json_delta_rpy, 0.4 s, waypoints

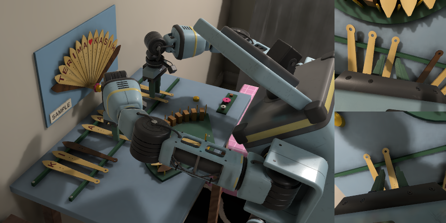R 644 -197 843, 0 0 -100, 4 100 0, 29. L 645 77 824, 0 -2 -100, -3 100 -2, 29. Base. Camera 45 1042 1700, 33 -75 -57, -91 -42 3

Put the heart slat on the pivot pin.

{"left": {"position": {"x": 0.1, "y": -0.7, "z": -0.2}, "grip": 0.13}, "base": {"forward": 0.1, "left": -0.1, "turn_left": 0.0}}
